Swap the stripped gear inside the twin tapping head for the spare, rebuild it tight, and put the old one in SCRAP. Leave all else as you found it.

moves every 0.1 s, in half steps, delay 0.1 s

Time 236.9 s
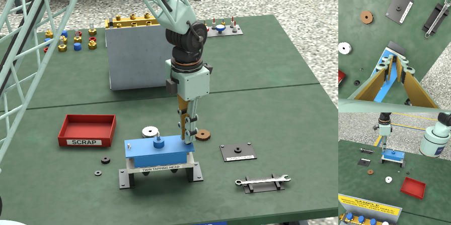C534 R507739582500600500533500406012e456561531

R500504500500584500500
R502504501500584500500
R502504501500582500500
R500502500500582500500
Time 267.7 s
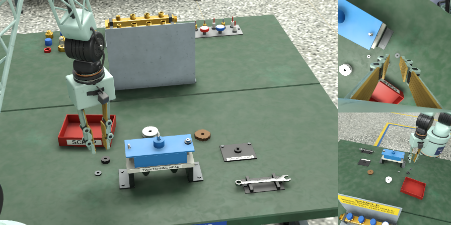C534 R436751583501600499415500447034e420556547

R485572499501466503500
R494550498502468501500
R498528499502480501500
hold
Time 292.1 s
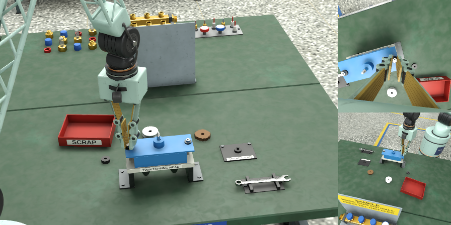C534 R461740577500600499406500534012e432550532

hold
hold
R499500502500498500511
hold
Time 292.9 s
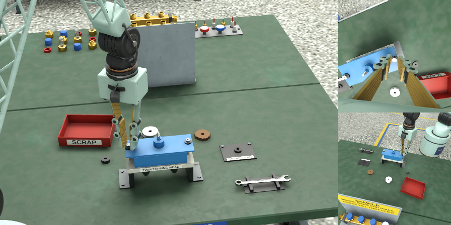C534 R461740577500600500406500534023e432550531

R500500500500430500500
R500500500500420500500
R500500500500420500500
R500500500500420500500
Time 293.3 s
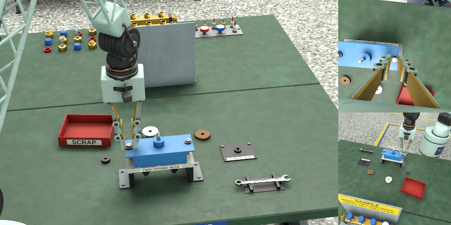C534 R461740577500600500402500478023e432550532

R500500500500418500500
R500500500500418500500
R500500500500420500500
R500500500500420500500
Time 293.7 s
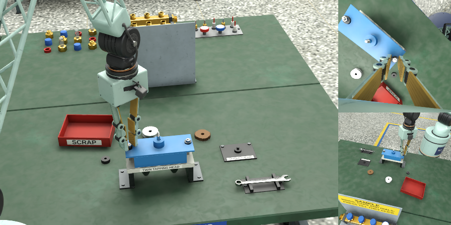C534 R461740577500600500433500425023e432550532

R500500500500420500500
R500500500500420500500
R500500500500420500500
R500500500500420500500
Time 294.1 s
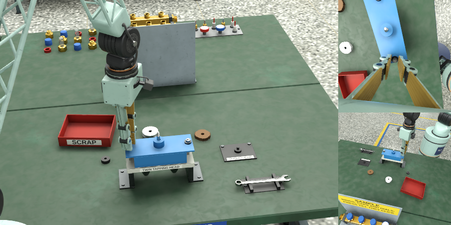C534 R461740577500600500489500401023e432550532

R500500500500418500500
R500500500500418500500
R500500500500420500500
R500500500500420500500
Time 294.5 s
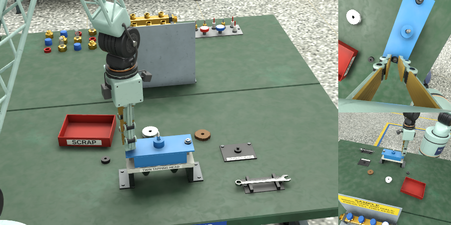C534 R461740577500600500549500413023e432550532

R500500500500420500500
R500500500500420500500
R500500500500420500500
R500500500500420500500
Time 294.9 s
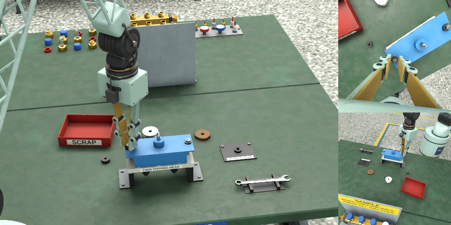C534 R461740577500600500590500457023e432550532

R500500500500420500500
R500500500500420500500
R500500500500420500500
R500500500500420500500
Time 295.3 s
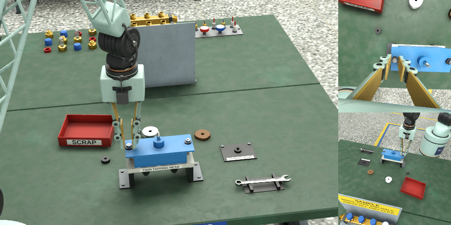C534 R461740577500600500599500517023e432550532

R500500500500418500500
R500500500500420500500
R500500500500420500500
R500500500500420500500
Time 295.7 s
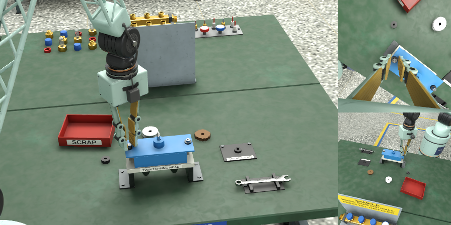C534 R461740577500600500570500571023e432550532

R500500500500420500500
R500500500500420500500
R500500500500418500500
R500500500500426500500
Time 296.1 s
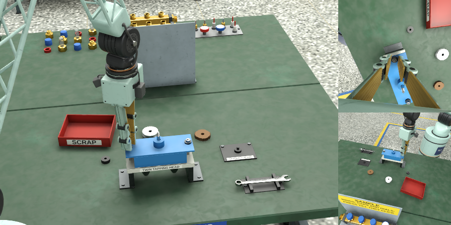C534 R461740577500600500516500599023e432550532

R500500500500442500500
R500500500500462500500
R500500500500482500500
hold
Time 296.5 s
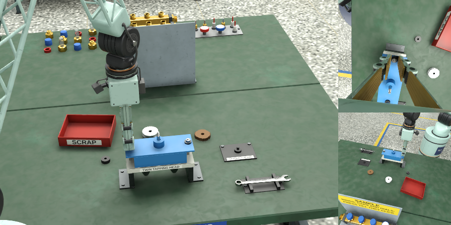C534 R461740577500600500484500599023e432550532

hold
R500500500500502500477
hold
hold
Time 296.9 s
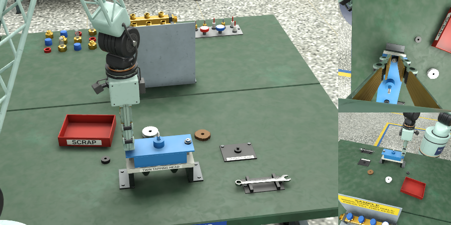C534 R461740577500600500485500599023e432550532

hold
hold
hold
R499500502502510501500
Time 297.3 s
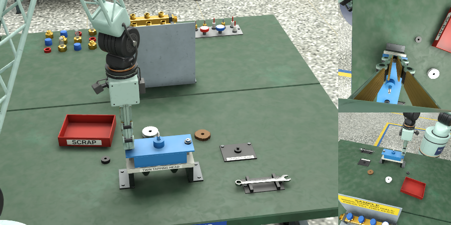C534 R461740577500600499485501599012e432550532

R499500502502540501500
R499500502500568500500
R499500502500580500500
R499500502502582501500
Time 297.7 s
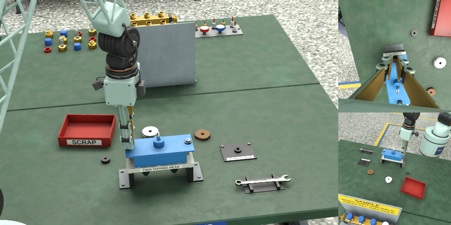C534 R461740577500600500528500596012e432550532

R500500500502582501500
R500500500500580500500
R499500502500580500500
R499500502500580500500
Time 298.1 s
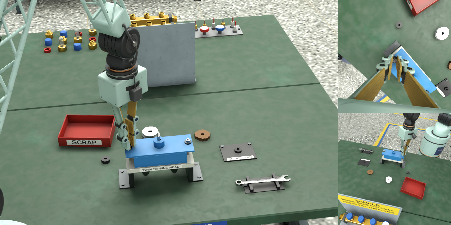C534 R461740577500600500579500562012e432550532

R500500500500582500500
R500500500500582500500
R500500500500580500500
R498500499500580500500
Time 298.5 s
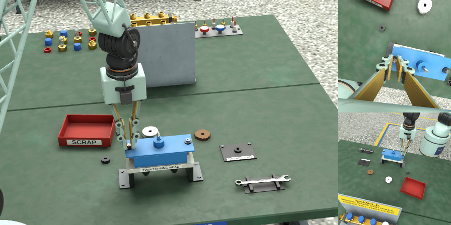C534 R462740577500600500600500504012e432550532

R498500499500580500500
R498500499500580500500
R498500499500580500500
R498500499500582500500
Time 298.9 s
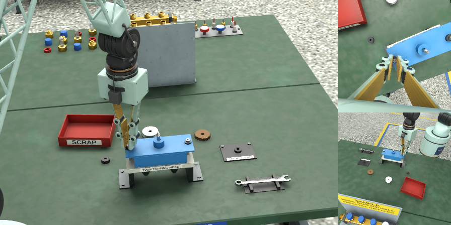C534 R462740577500600500584500446012e432550532

R497500501500582500500
R497500501500580500500
R497500501500580500500
R497500501502580501500
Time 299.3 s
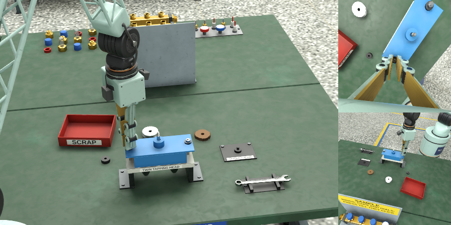C534 R462740577500600500537499407012e432550532

R497500501502580501500
R497500501500580500500
R497500501500580500500
R497500501502580501500
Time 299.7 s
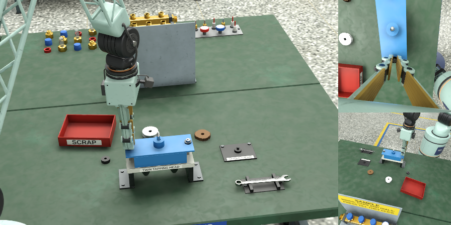C534 R462740577501600499477499403012e431550532

R497500501501580503500
R497500501502582501500
R497500501500580500500
R497500503502580501500
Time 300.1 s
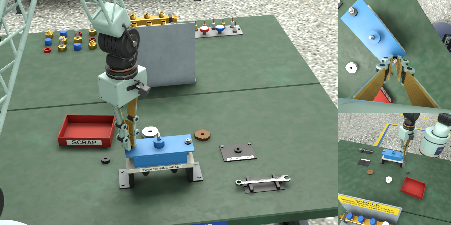C534 R462740577501600499425500434012e432550532

R497500503501580503500
R497500503502580501500
R499500504500580500500
R499500504502580501500
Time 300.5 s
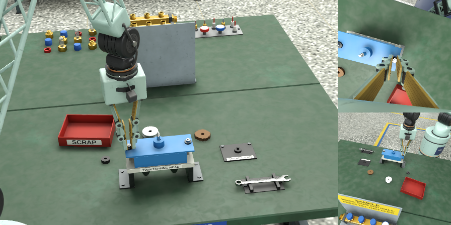C534 R462740577500600499401500490012e432550532

R499500504502574501500
R499500502502558501500
R499500504502538501500
R499500504500518500500
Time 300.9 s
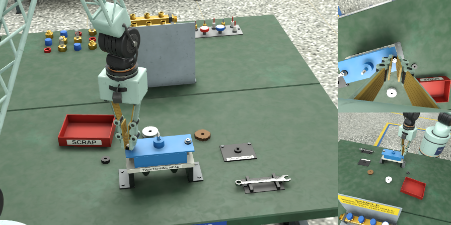C534 R461740577500600500406500534012e432550532

hold
R499500502502500501500
hold
hold
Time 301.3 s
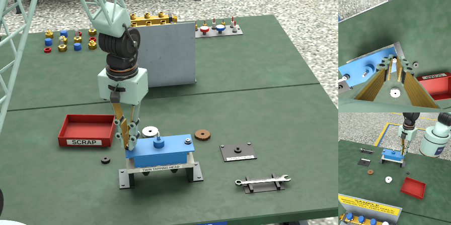C534 R461740577500600500407500537012e432550532

R499500504500498500511
hold
hold
hold
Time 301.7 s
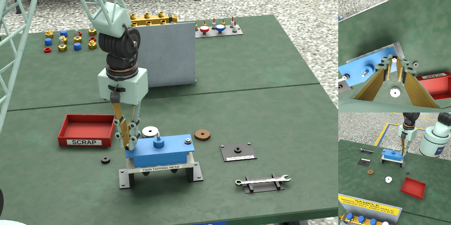C534 R461740577500600500407500536023e432550532

R501500498500490500500
R500500500500458500500
R500500500500430500500
R500500500500420500500
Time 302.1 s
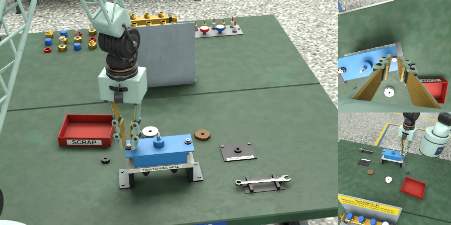C534 R461740577500600500400500509023e432550532

R500500500500418500500
R500500500500420500500
R500500500500420500500
R500500500500420500500
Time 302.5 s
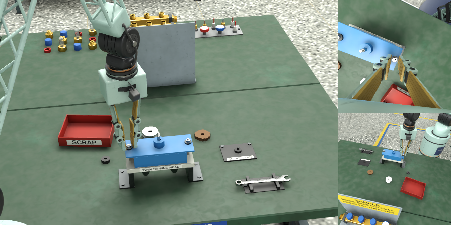C534 R461740577500600500414500449023e432550532

R500500500500420500500
R500500500500420500500
R500500500500418500500
R500500500500420500500
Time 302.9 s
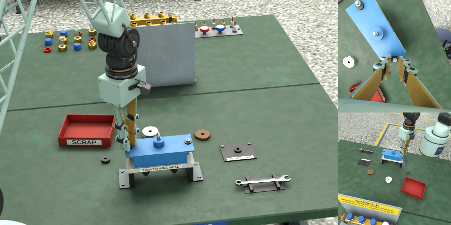C534 R461740577500600500459500409023e432550532

R500500500500420500500
R500500500500420500500
R500500500500418500500
R501500498500420500500
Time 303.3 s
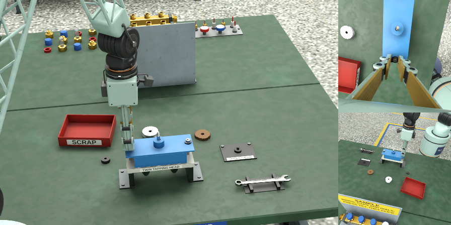C534 R461740577500600500520500402023e432550532

R501500498500420500500
R500500500500420500500
R499500502500420500500
R500500500500418500500
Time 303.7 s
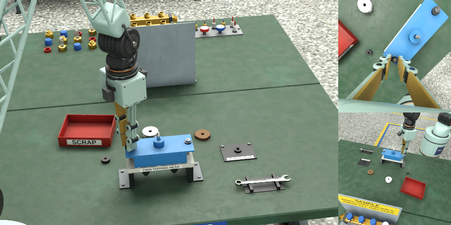C534 R461740577500600500573500431023e432550532

R500500500500418500500
R500500500500420500500
R500500500500420500500
R500500500500420500500
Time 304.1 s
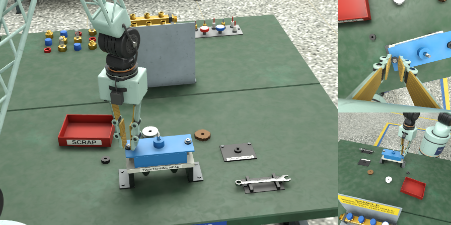C534 R461740577500600500599500486023e432550532

R500500500500420500500
R500500500500420500500
R500500500500420500500
R500500500500420500500
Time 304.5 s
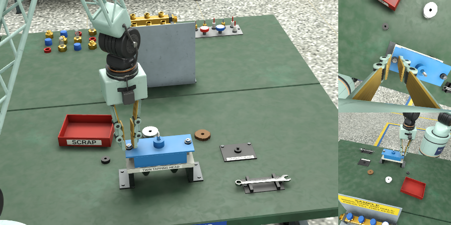C534 R461740577500600500589500546023e432550532

R500500500501418498500
R500500500501418498500
R500498500500420500500
R500500500500420500500
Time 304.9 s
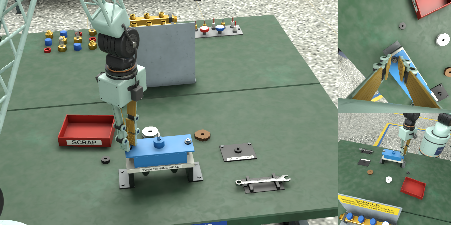C534 R461740577500600500545500589023e432550532

R500500500500420500500
R500500500500426500500
R500500500500442500500
R500500500500462500500
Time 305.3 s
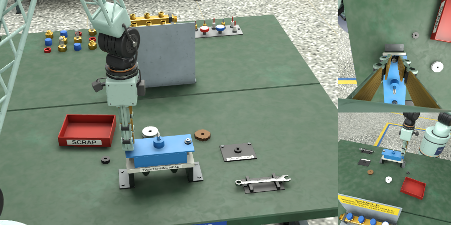C534 R461740577500600500493500600023e432550532

R500500500500482500500
hold
hold
R500500500500500500477
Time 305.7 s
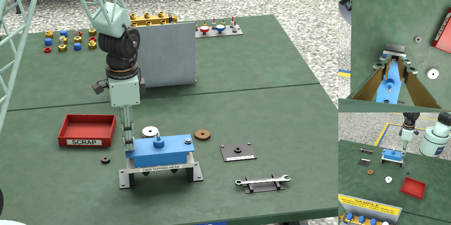C534 R461740577500600500485500599023e432550532

hold
hold
hold
hold
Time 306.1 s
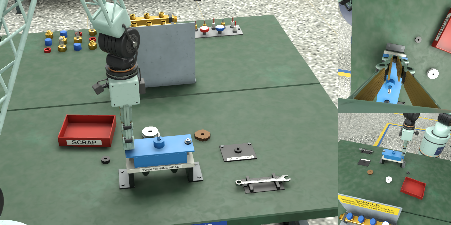C534 R461740577500600500484500599012e432550532

hold
R499500502500512500500
R499500502500542500500
R499500502500570500500
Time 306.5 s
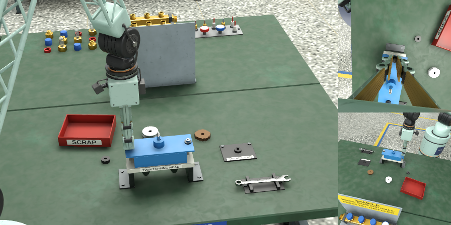C534 R461740577500600500498500600012e432550532

R499500502500582500500
R499500502500582500500
R499500502500582500500
R499500502500582500500
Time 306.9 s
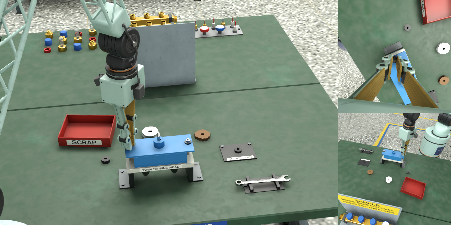C534 R461740577500600500556500583012e432550532

R499500502500582500500
R500500500500582500500
R500500500500582500500
R500500500500582500500
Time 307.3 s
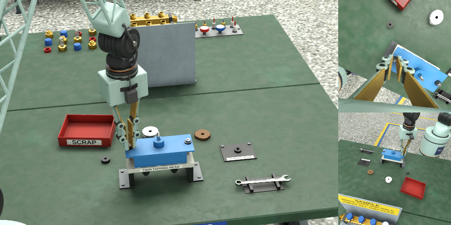C534 R461740577500600500594500534012e432550532

R497500501500582500500
R498500499500580500500
R498500499500580500500
R498500499500582500500
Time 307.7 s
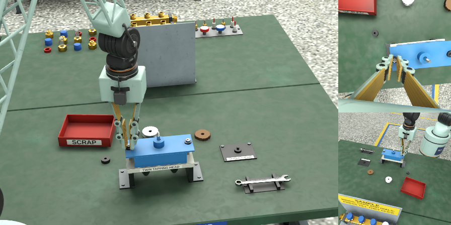C534 R462740577500600500596500472012e432550532

R497500501500580500500
R497500501500580500500
R497500501500582500500
R497500501500582500500
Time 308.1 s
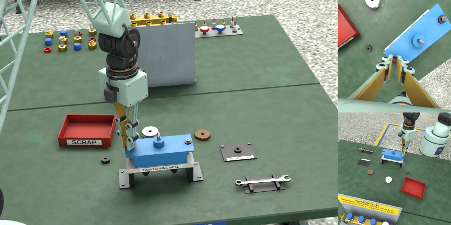C534 R462740577500600500562500422012e432550532

R497500501500582500500
R497500501500580500500
R497500501500580500500
R497500501500580500500
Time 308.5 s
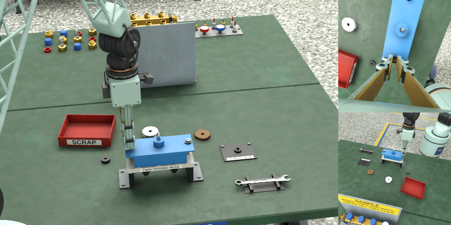C534 R462740577500600499505499400012e432550532

R497500501500582500500
R497500501500582500500
R497500501500580500500
R497500501500580500500
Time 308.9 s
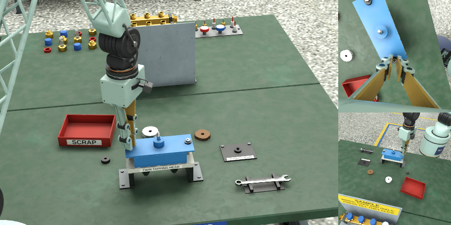C534 R462740577500600499445500416012e432550532

R497500501500580500500
R497500501502582501500
R497500501502582501500
R497500501500582500500
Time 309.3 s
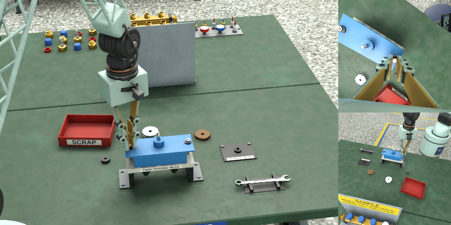C534 R462740577500600500407500463012e432550532

R499500504500574500500
R499500504500556500500
R499500502502536501500
R497500501502518501500
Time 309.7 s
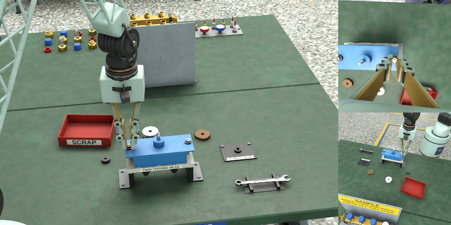C534 R461740577500600499400500504013e432550532

hold
hold
R498500499499502502510
hold
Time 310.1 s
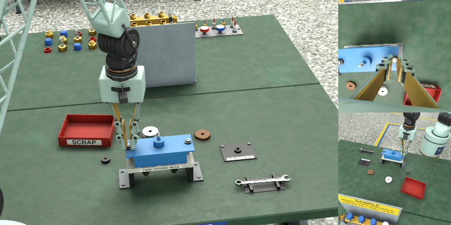C534 R462740577500600500400500506013e432550532

hold
R500500500
R500490500
R500470500
